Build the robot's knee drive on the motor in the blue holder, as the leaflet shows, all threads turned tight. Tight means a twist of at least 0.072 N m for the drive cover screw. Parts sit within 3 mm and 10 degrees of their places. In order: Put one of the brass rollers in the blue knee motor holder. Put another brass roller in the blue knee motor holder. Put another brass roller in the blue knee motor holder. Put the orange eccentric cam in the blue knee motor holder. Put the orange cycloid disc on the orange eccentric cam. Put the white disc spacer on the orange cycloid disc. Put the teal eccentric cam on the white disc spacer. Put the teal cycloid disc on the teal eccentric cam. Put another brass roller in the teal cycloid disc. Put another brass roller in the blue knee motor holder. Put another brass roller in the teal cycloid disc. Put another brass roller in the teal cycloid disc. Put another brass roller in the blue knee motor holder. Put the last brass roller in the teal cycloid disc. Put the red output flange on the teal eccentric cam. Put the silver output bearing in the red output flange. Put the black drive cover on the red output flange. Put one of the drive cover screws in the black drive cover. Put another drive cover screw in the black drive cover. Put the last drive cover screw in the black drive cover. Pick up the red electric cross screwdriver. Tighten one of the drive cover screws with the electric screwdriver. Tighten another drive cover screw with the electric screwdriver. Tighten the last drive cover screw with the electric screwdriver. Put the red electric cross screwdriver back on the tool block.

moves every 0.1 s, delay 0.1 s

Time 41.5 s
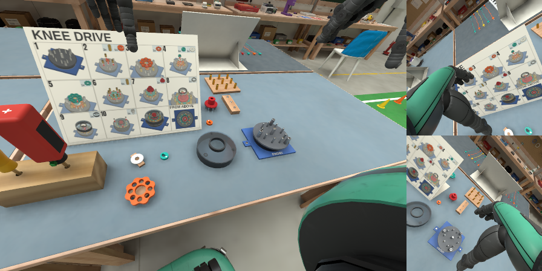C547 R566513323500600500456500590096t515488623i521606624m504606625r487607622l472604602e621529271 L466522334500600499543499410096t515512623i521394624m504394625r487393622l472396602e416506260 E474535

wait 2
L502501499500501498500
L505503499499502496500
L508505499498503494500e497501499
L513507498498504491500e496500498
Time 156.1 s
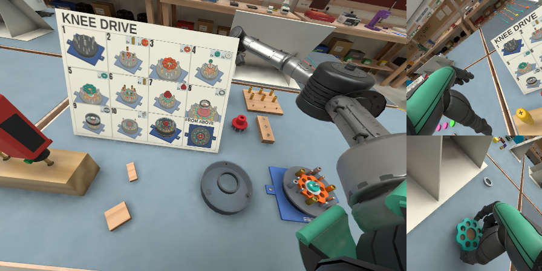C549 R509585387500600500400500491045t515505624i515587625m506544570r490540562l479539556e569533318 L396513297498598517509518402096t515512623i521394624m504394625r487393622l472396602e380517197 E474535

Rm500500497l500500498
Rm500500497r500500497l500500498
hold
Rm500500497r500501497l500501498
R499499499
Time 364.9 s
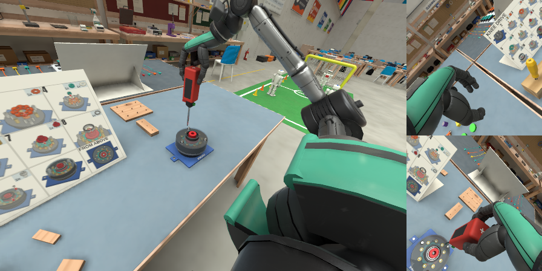C538 R498537377500600500412500547035t517520624i523571625m507571625r490543556l478542551e581531327 L375527192491598515549518415040t515481625i523425626m506426625r490459566l479461560e439532115 E450531

R502504503
hold
hold
R500498499500499500500
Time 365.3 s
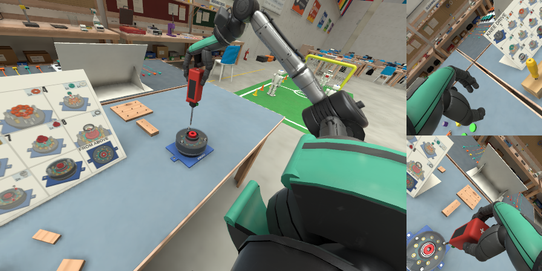C537 R499539378500600500412500547035t517520624i523571625m507571625r490543556l478542551e582531327 L375528192491598515549518415040t515481625i523425626m506426625r490459566l479461560e439532115 E450531

Rt502540485
R499500499
R496502498
R496503499
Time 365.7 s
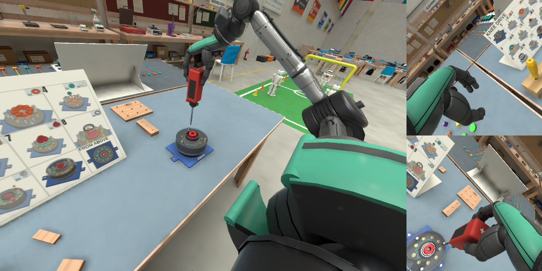C537 R499539377500600500411500546035t516521624i523571625m507571625r490543556l478542551e581531327 L375528192491598515549518415040t515481625i523425626m506426625r490459566l479461560e439532115 E450531

R498502499
R500502499
R501504500
R501506500
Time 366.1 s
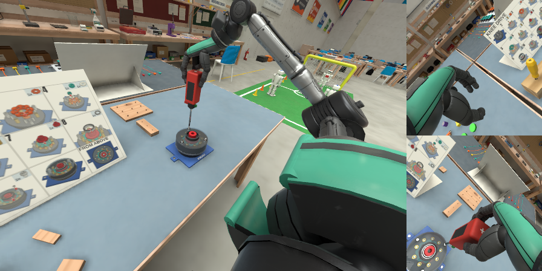C537 R498541377500600500411500546035t516521624i523571625m507571625r490543556l478542551e582531327 L375528192491598515549518415040t515481625i523425626m506426625r490459566l479461560e439532115 E450531

R500508499
R500508499
hold
hold
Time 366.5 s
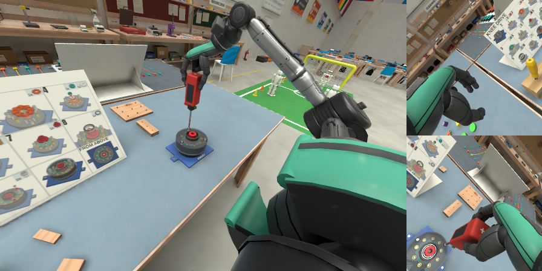C537 R498542377499600501411499546035t515521624i523571625m507571625r490543556l478542551e583532327 L375528192491598515549518415040t515481625i523425626m506426625r490459566l479461560e439532116 E450531

hold
hold
R500507501
hold
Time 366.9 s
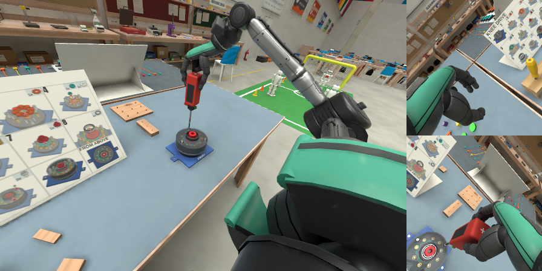C537 R498542377499600501411499546035t515521624i523571625m507571625r490543556l478542551e583532327 L375528192491598515549518415040t515481625i523425626m506426625r490459566l479461560e439532116 E450531

hold
hold
hold
hold
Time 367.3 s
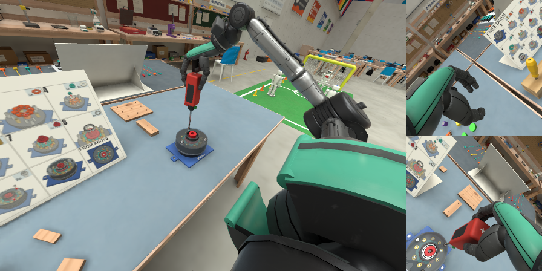C537 R498542377499600501411499546035t515521624i523571625m507571625r490543556l478542551e583532327 L375528192491598515549518415040t515481625i523425626m506426625r490459566l479461560e439532116 E450531

hold
hold
hold
hold
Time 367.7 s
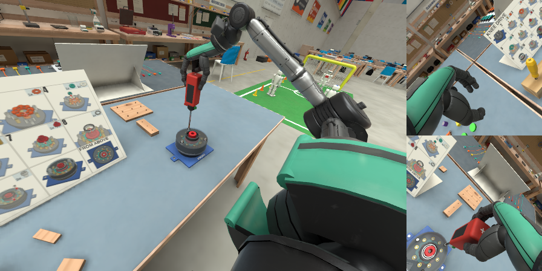C537 R498543377499600501411499546035t515521624i523571625m507571625r490543556l478542551e583532327 L375528192491598515549518415040t515481625i523425626m506426625r490459566l479461560e439532116 E450531

hold
hold
hold
hold
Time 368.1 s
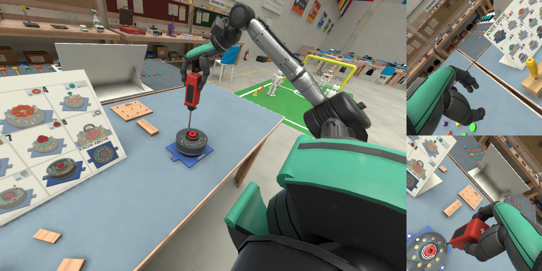C537 R498543377499600501411499546035t515521624i523571625m507571625r490543556l478542551e583532327 L375528192491598515549518415040t515481625i523425626m506426625r490459566l479461560e439532116 E450531

hold
hold
hold
hold
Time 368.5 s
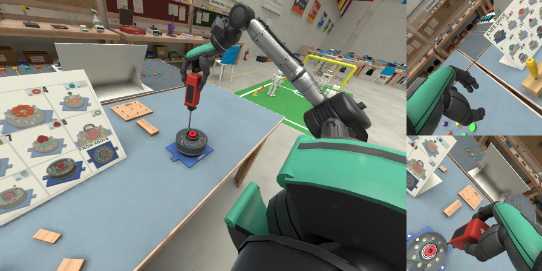C537 R498543377499600501411499546035t515521624i523571625m507571625r490543556l478542551e583532327 L375528192491598515549518415040t515481625i523425626m506426625r490459566l479461560e439532116 E450531

hold
hold
hold
hold
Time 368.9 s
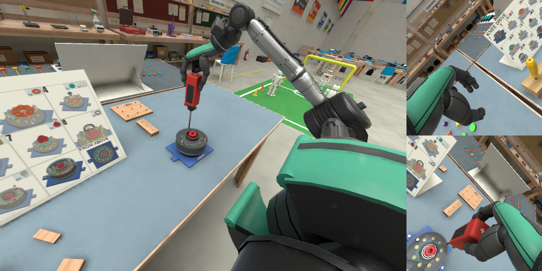C537 R498543377499600501411499546035t515521624i523571625m507571625r490543556l478542551e583532326 L375528192491598515549518415040t515481625i523425626m506426625r490459566l479461560e439532116 E450531

hold
hold
hold
hold
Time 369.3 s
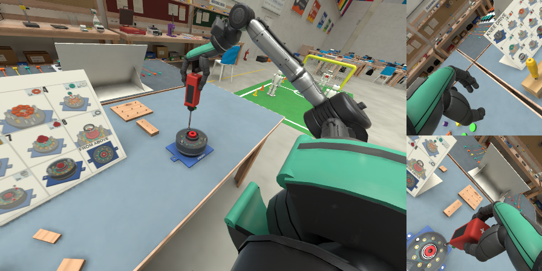C537 R498543377499600501411499546035t515521624i523571625m507571625r490543556l478542551e583532326 L375528192491598515549518415040t515481625i523425626m506426625r490459566l479461560e439532116 E450531

hold
hold
hold
hold
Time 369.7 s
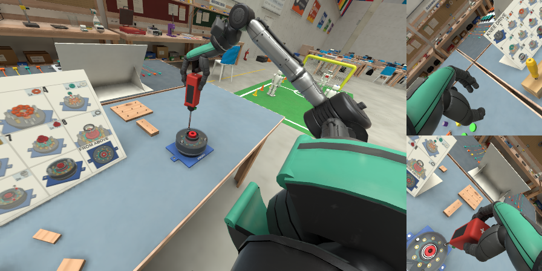C537 R498543377499600500411499546035t515521624i523571625m507571625r490543556l478542551e583532326 L375528192491598515549518415040t515481625i523425626m506426625r490459566l479461560e439532116 E450531

hold
hold
hold
hold
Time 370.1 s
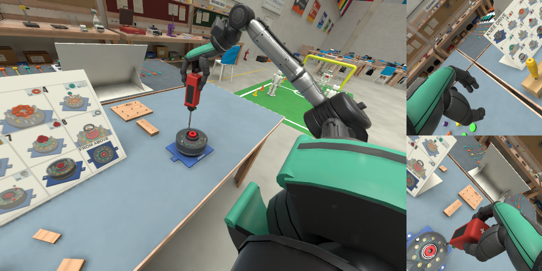C537 R498543377499600500411499546035t515521624i523571625m507571625r490543556l478542551e583532326 L375528192491598515549518415040t515481625i523425626m506426625r490459566l479461560e439532116 E450531

hold
hold
hold
hold
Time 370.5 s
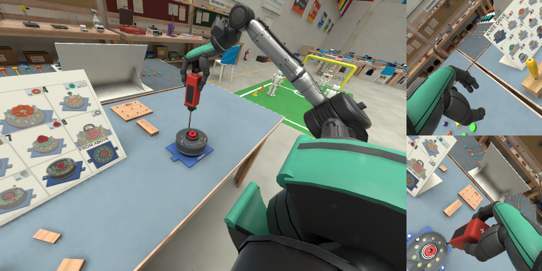C537 R498543377499600500411499546035t515521624i523571625m507571625r490543556l478542551e583532326 L375528192491598515549518415040t515481625i523425626m506426625r490459566l479461560e439532116 E450531

hold
hold
hold
Ri499480494
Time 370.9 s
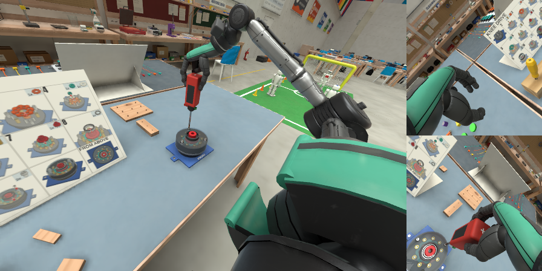C537 R498543377499600500411499546035t513520624i523570625m507571626r490543556l478542551e583532326 L375528192491598515549518415040t515481625i523425626m506426625r490459566l479461560e439532116 E450531

hold
hold
Rt511540485m498477491
hold
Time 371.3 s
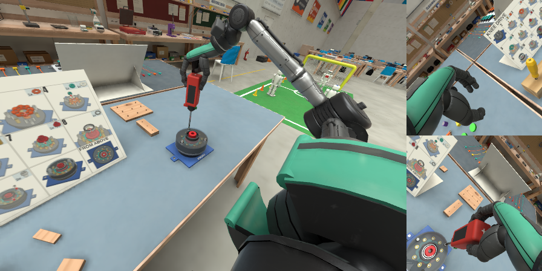C537 R497543377499600501411499545034t507521624i525569625m508573626r490543556l478542551e583532326 L375528192491598515549518415040t515481625i523425626m506426625r490459566l479461560e439532116 E450531

Rt516540485
hold
Rt518541484m497476490
hold
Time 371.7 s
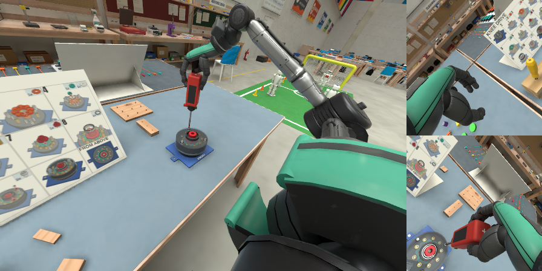C537 R498543377499600501411499545034t507521624i525568625m508573626r490543556l478542551e583532326 L375528192491598515549518415040t515481625i523425626m506426625r490459566l479461560e439532116 E450531

hold
R501501500499498499500t519541484
R501499500499494499500
R500497500500492500500t520541483
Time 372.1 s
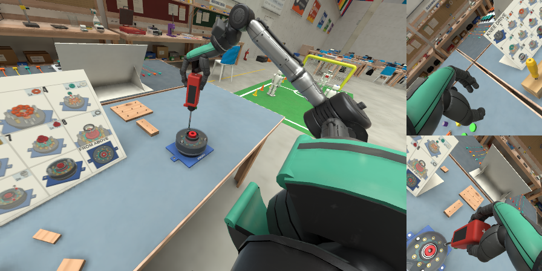C537 R498543377500600500409500541035t509521624i525569625m508572626r490543556l478542551e582532327 L375528192491598515549518415040t515481625i523425626m506426625r490459566l479461560e439532116 E450531

R500496500500491500500
R500496499500489500500t514542483i496480493m498478491
R500496499500487500500t508541484m498480492
R500495499500487500500
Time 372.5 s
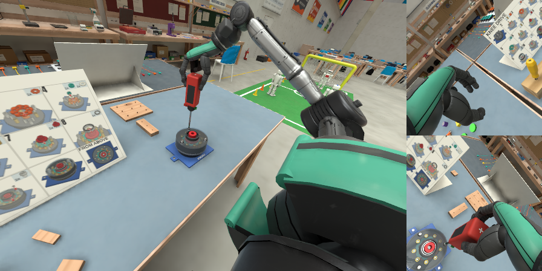C538 R498543377500600500403500523035t523520624i523571625m506569625r490543556l478542551e580531328 L375527192491598515549518415040t515481625i523425626m506426625r490459566l479461560e439532115 E450531

R500495499500487500500t503541484i498478493m499482493
R501495498500486500500
R501495498500486500500t498541484m500485493
R500498499500486500500
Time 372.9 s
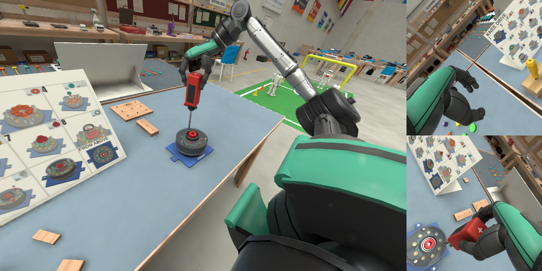C537 R498542377500600500400500505034t527520624i522571625m505567625r490543556l478542551e577531330 L375527192491598515549518415040t515481625i523425626m506426625r490459566l479461560e439532115 E450531

R500499500500487500500t495541485e493496505
R500498500499489500500 Le498501501
R500497500499491500500t495541484e494496504
R500498499500495500500
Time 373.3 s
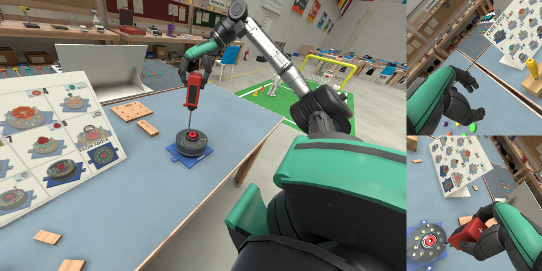C537 R498542377500600500401500485035t522520625i522571625m505569625r490543556l478542551e573530332 L375528192491598515549517415040t515481625i523425626m506426625r490459566l479461560e439533116 E450531

hold
Rt499540485i499478493m500482493
hold
R500498500
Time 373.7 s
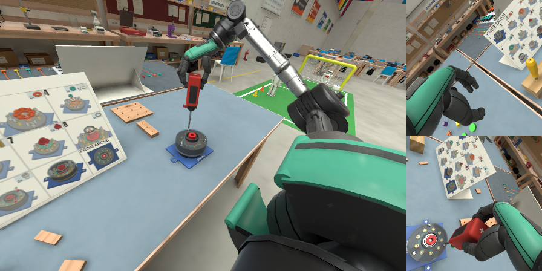C537 R497542377500600500401500483035t518520625i523571625m505570625r490543556l478542551e573530332 L374529192491598515549518415040t515481625i523425626m506426625r490459566l479461560e439533116 E450531

R500494500t500540484m500481492
R500489498
R498482489500505499500
R495477479500512499500
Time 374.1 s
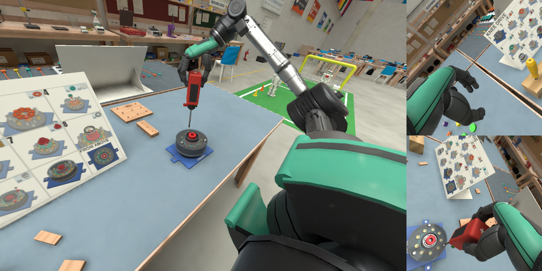C537 R497539377500600500401500485035t516520624i523571625m506570626r490543556l478542551e573529332 L374529192491598515549518415040t515481625i523425626m506426625r490459566l479461560e439533115 E450531

R493481467500519499500
R492490459500523500500
R492502461500521500500
R494511470500517500500
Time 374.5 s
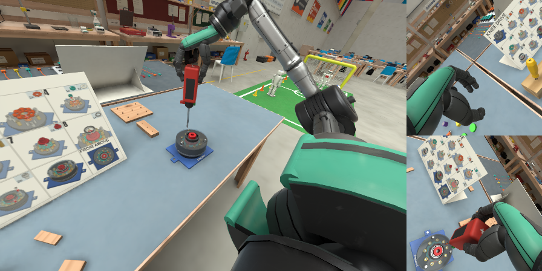C537 R494534361501600500401501516035t516520624i523571625m506571626r490543556l478542551e580530328 L374529192491598515549518415040t515481625i523425626m506426625r490459566l479461560e439533116 E450531

R496515483499510500500
R498512492499504500500
R499506497
hold
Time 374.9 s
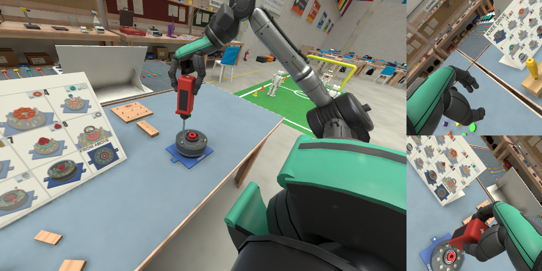C537 R492540355501600499403501526035t516520624i523571625m506571626r490543556l478542551e584532325 L374529192491598515549518415040t515481625i523425626m506426625r490459566l479461560e439533116 E450531

hold
hold
R500501501
R499503501t501540485
R499503501500501500500
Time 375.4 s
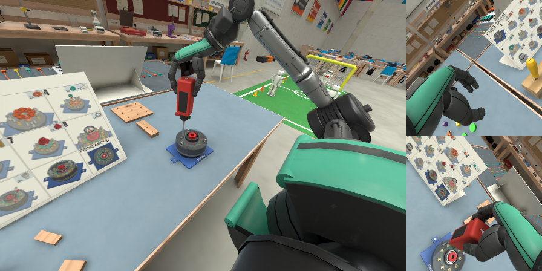C537 R492540356501600499403501525035t516520624i523571625m506571626r490543556l478542551e584532325 L374529192491598515549518415040t515481625i523425626m506426625r490459566l479461560e439533116 E450531

R500502500
R500503499
R500505499
R500507500
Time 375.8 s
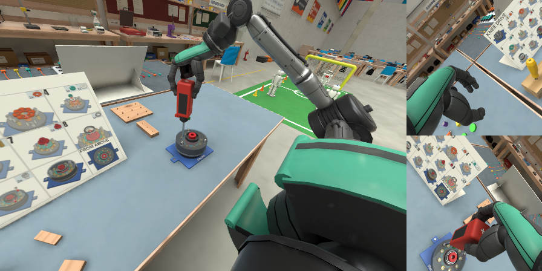C537 R492543356501600499403501526035t513520624i523570625m506571626r490543556l478542551e585532325 L374529192491598515549518415040t515481625i523425626m506426625r490459566l479461560e439533116 E450531

R501508500t505540485m500479492
R501508500
hold
hold
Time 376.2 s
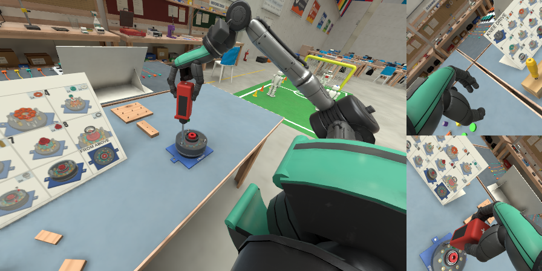C537 R492543356500600500403500526035t513520624i524570625m507571626r490543556l478542551e585532325 L374529192491598515549518415040t515481625i523425626m506426625r490459566l479461560e439533116 E450531

hold
hold
Rt507540485i498480494
hold
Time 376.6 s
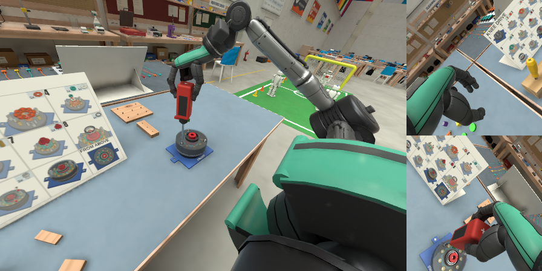C537 R492544356500600500403500526035t513520624i524570625m508571626r490543556l478542551e585532325 L374529192491598515549518415040t515481625i523425626m506426625r490459566l479461560e439533116 E450531

hold
hold
hold
hold
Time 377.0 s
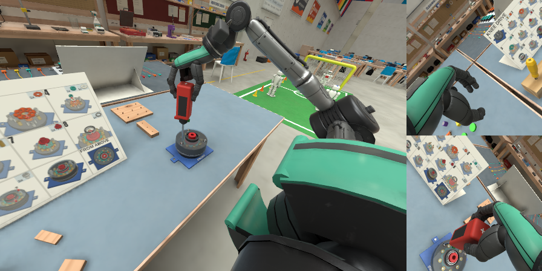C537 R492544356500600500403500526035t514520624i525570625m508571626r490543556l478542551e585532325 L374529192491598515549518415040t515481625i523425626m506426625r490459566l479461560e439533116 E450531

hold
hold
Rt507541485
hold
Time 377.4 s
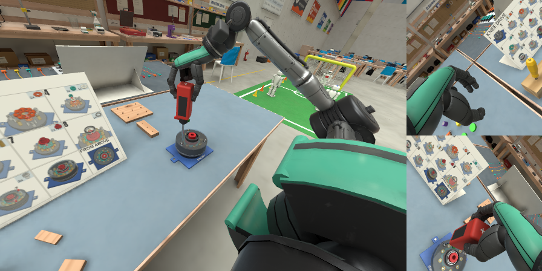C537 R492544356500600500403500526035t515520624i525570625m508571626r490543556l478542551e585532324 L374529192491598515549518415040t515481625i523425626m506426625r490459566l479461560e439533116 E450531

hold
hold
hold
hold
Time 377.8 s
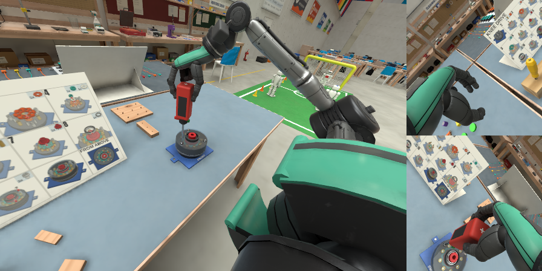C537 R492544356500600500403500526035t516520624i525570625m508571626r490543556l478542551e585532324 L374529192491598515549518415040t515481625i523425626m506426625r490459566l479461560e439533116 E450531

hold
hold
hold
hold
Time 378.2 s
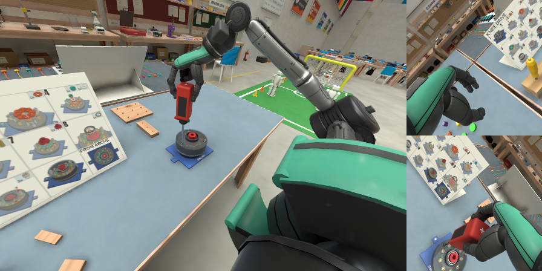C537 R492544356500600500403501526035t516520624i525570625m508571626r490543556l478542551e585532324 L374529192491598515549518415040t515481625i523425626m506426625r490459566l479461560e439533116 E450531

hold
hold
hold
hold
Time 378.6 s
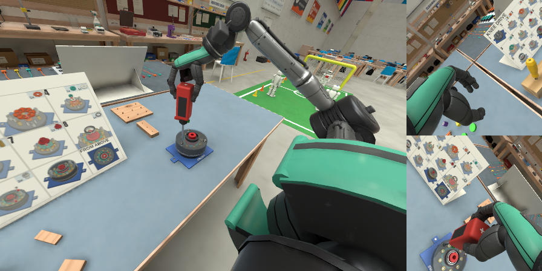C537 R492544356500600499403501526035t516520624i525570625m508571626r490543556l478542551e585532324 L374529192491598515549518415040t515481625i523425626m506426625r490459566l479461560e439533116 E450531

hold
hold
hold
hold
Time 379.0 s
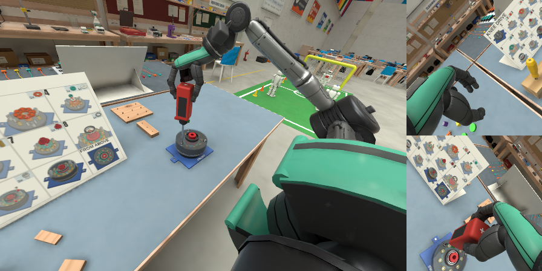C537 R492544356500600499403501526035t516520624i525570625m508571626r490543556l478542551e585532324 L374529192491598515549518415040t515481625i523425626m506426625r490459566l479461560e439533116 E450531

hold
Rt506541484i496479493m497479491
hold
hold
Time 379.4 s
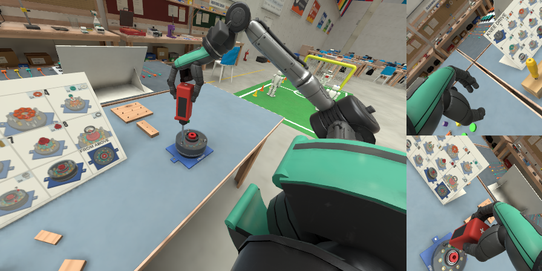C537 R492544356500600499403501526035t517520624i524570625m506570625r490543556l478542551e586532324 L374529192491598515549518415040t515481625i523425626m506426625r490459566l479461560e439533116 E450531

Rm500481492
Rt502541484m501482493
hold
hold
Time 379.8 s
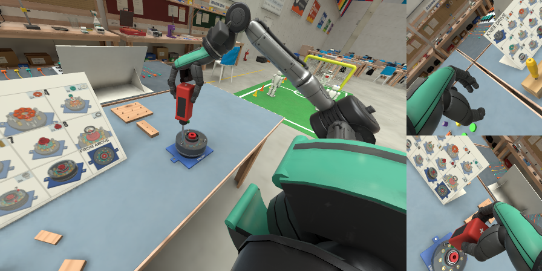C537 R492544356501600499403501526035t520520624i523571625m506569625r490543556l478542551e586532324 L374529192491598515549518415040t515481625i523425626m506426625r490459566l479461560e439533116 E450531

Rt500541484
hold
hold
hold
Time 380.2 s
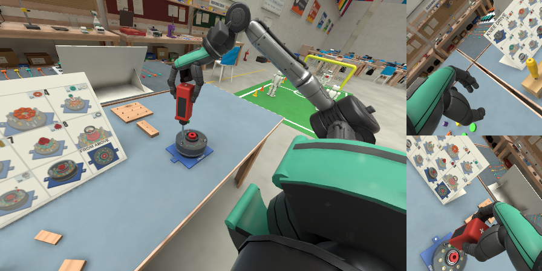C537 R492544356501600499403501526035t516520624i523570625m506570625r490543556l478542551e586532324 L374529192491598515549518415040t515481625i523425626m506426625r490459566l479461560e439533116 E450531

hold
hold
hold
Rt510541485i498481494m498479492
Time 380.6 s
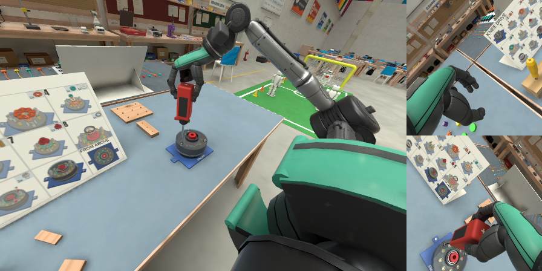C537 R492544356500600499403501525035t508520624i524568625m507572625r490543556l478542551e586532324 L374529192491598515549518415040t515481625i523425626m506426625r490459566l479461560e439533116 E450531

Rt514541485
Rt518542485i498484495m498478491
Rt521543484
Rt524543484i497487495
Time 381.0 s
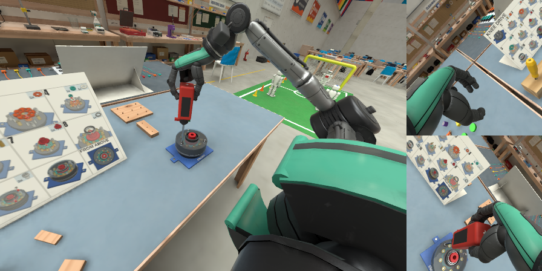C537 R492544356500600499403500524034t503519623i524565624m508571625r490544556l478542551e586532324 L374529192491598515549518415040t515481625i523425626m506426625r490459566l479461560e439533116 E450531

hold
Rt525544483i497486495m497478491
R500502501500501499500t526544483
R500500501500498500500
R500499500500494500500
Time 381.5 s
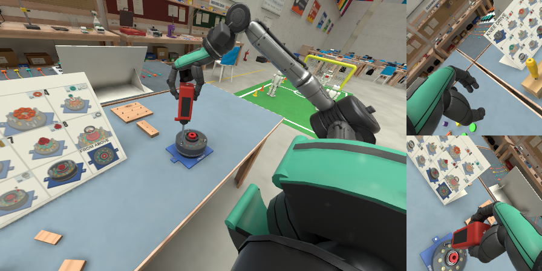C537 R492544356500600499402500521034t505519624i524566624m508571625r490543556l478542551e585532324 L374529192491598515549518415040t515481625i523425626m506426625r490459566l479461560e439533116 E450531

R500497500500491500500
R499496499500489500500
R499496499500487500500
R499496498500486500500t520544482i496482494m497478491
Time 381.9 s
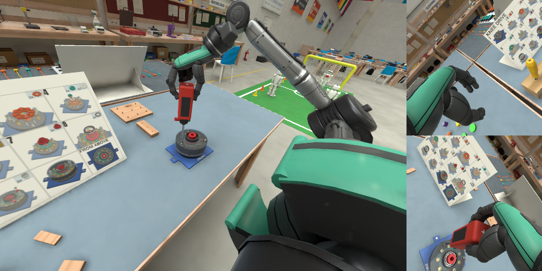C537 R492544356501600499400501502035t513519624i524568625m508571625r490543556l478542551e583532325 L374529192491598515549518415040t515481625i523425626m506426625r490459566l479461560e439533115 E450531

R499496498500485500500
R499496498500484500500
R500495498500484500500m499481492
R500495498500484500500 L500500499
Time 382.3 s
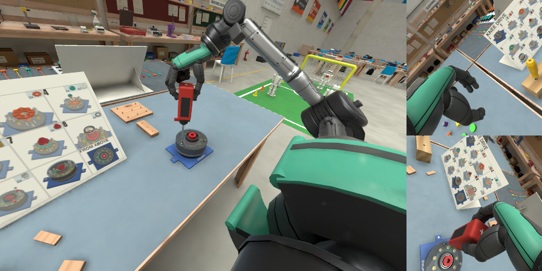C537 R492544355501600499402501479035t521519625i522569625m505568625r490543556l478542551e580531328 L374529192491598515549518415040t515481625i523425626m506426625r490459566l479461560e439533115 E450531

R500495498500485500500t507543483m500484493
R500494498500486500500t503542483
R500493498500487500500t500541484i500478493
R500493498500490500500t497540485
